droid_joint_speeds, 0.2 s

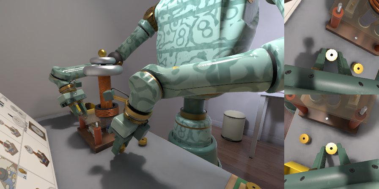R joints 41 25 -30 52 100 -116 -83, 465 -273 816, -27 37 -89, 81 59 0, 29. L joints 44 26 -74 88 69 -62 3, 439 37 815, 16 -43 -89, -94 -34 -1, 29. Torso joints 406. Base. Camera 589 339 1046, -59 -77 -23, -79 61 -2

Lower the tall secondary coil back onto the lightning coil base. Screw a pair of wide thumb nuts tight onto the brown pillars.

[0.01, 0.27, -0.04, 0.70, 0.58, -0.54, 0.78, 0.80, 0.23, 0.16, 0.05, 0.52, 0.23, -0.46, 0.45, 0.80, 0.000, 0.000, 0.000, 0.00]
